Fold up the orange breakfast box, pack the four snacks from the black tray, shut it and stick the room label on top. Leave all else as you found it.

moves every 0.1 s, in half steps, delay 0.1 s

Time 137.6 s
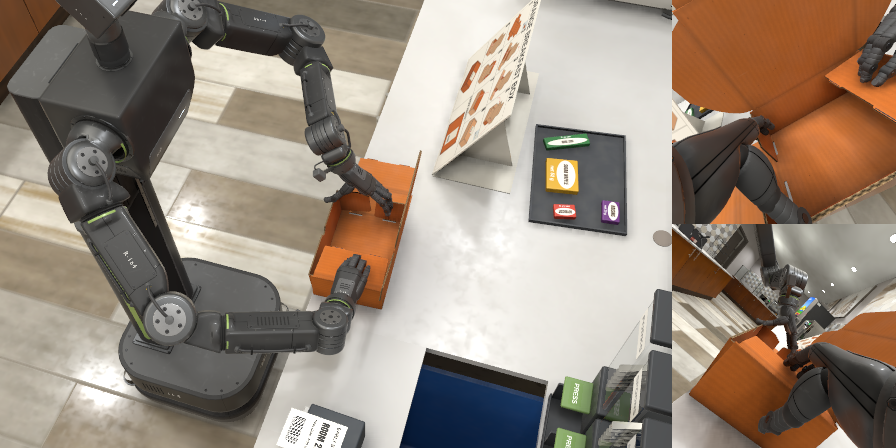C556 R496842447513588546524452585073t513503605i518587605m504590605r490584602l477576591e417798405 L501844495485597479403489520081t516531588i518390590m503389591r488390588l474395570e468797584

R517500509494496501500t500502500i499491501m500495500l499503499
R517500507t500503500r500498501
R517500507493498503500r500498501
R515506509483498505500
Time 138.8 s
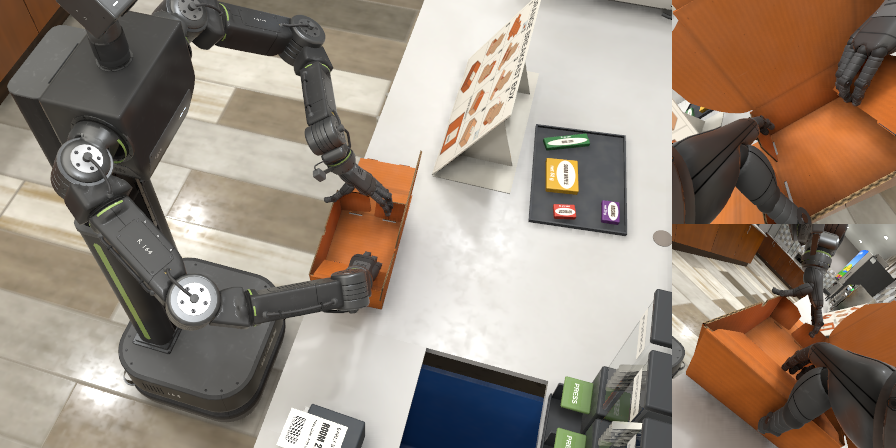C556 R501847449501600505525495597065t513503605i517578606m504583605r490580603l476579590e427789407 L501844495485597479403489520081t515531588i518390590m503389591r488390588l474395570e468797584

hold
Rt499504500 Lr522510503
hold
R500502502
R498502498498500500500
R499504496
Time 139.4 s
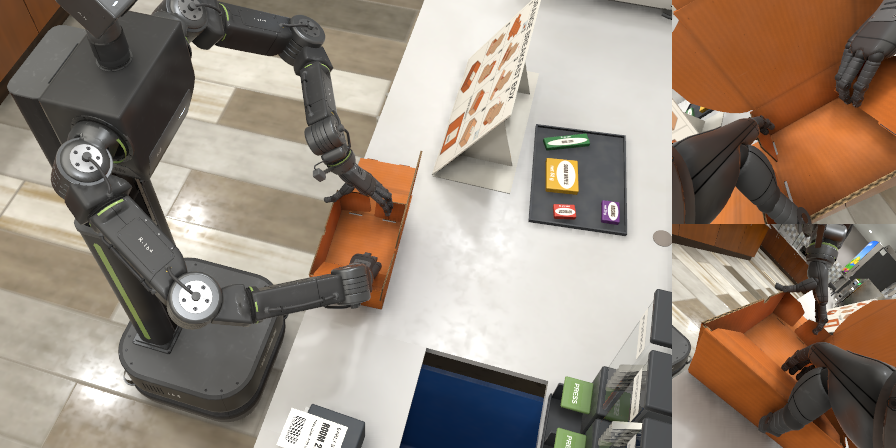C556 R501848449501600503525497597064t512504605i518578606m504583605r490580603l476578591e428789407 L501844495485597479403489519081t515531588i518390590m503389591r488389588l474395570e468797584

R498504491498500502500t499505500i501497500m500498500l500499500
R498504489
R496502489i500496500m500498500l500499500
R496502489498500500500t500503499i499494500m500498500l500498501 Lr521510502
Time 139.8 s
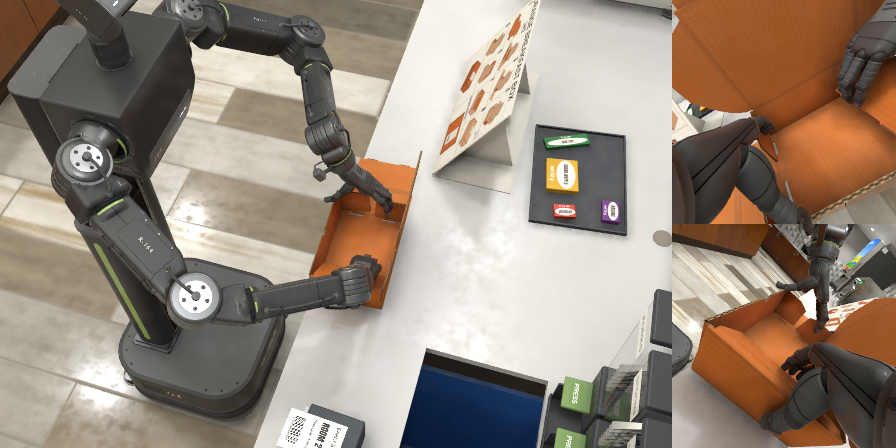C556 R501848448501600502525498597060t512507605i518578605m504581605r490580603l477577591e427788407 L501844495485597479402489519081t515531588i518390590m503389591r488389588l474395570e468797584

R496502489i499493500m500498500
R496502487498500500500t501503499i499493500m500497500l500497501 Lm486498497
R498502487t501504500i499492500m500495500l500495500e504492499
R498502487498500502500t501504500i500491500
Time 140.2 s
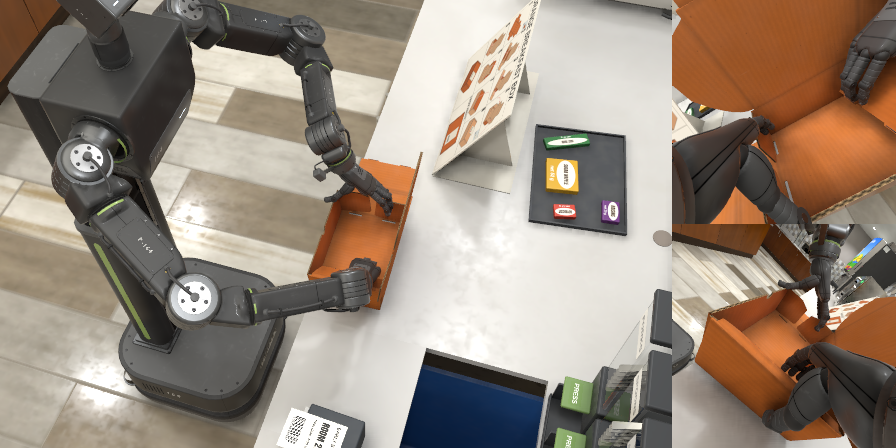C556 R500848446501600501525498597054t512511604i518576605m504578605r490580603l477574592e427788406 L501844495485597479403489520081t515531588i518390590m503389591r488389588l474395570e468797584

R498500489t500504500i500491500m500496500l500497500
R497500493t500504500i500492500m500497500l500497500 Lm486499497
Rt500504500i499492500m500496500l500497500 Lr521510502
Rt500504500i499492500l500497500
